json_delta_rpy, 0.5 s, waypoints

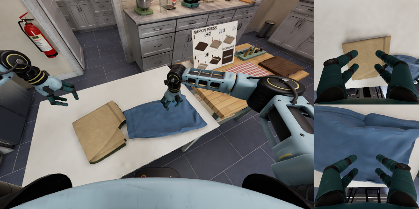R 489 -80 101, 0 1 -100, 42 -91 -1, 42, tips 19 -29 131, 19 29 131, -19 29 131, -19 -29 131. L 456 437 201, 10 -15 -98, 57 -81 18, 38, tips 19 27 131, 19 -27 131, -19 -27 131, -19 27 131. Base. Head 0 54. Camera 126 2 612, 58 0 -81, 0 -100 0

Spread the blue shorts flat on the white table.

{"right": {"position": {"x": 47.7, "y": -110.5, "z": -18.1}, "rotation": {"roll": -0.3, "pitch": 0.0, "yaw": 0.0}, "thumb": {"thumb_x": 0.0, "thumb_y": 0.2, "thumb_z": 0.0}, "index": {"index_x": 0.0, "index_y": -0.4, "index_z": 0.0}, "middle": {"middle_x": 0.0, "middle_y": -0.4, "middle_z": 0.0}}, "left": {"position": {"x": 0.0, "y": 0.0, "z": -0.1}, "thumb": {"thumb_x": 0.0, "thumb_y": 0.1, "thumb_z": 0.0}, "index": {"index_x": 0.0, "index_y": -0.2, "index_z": 0.0}, "middle": {"middle_x": 0.0, "middle_y": 0.6, "middle_z": 0.0}, "ring": {"ring_x": 0.0, "ring_y": -0.2, "ring_z": 0.0}}, "head": {"pan": -0.1, "tilt": 0.0}}
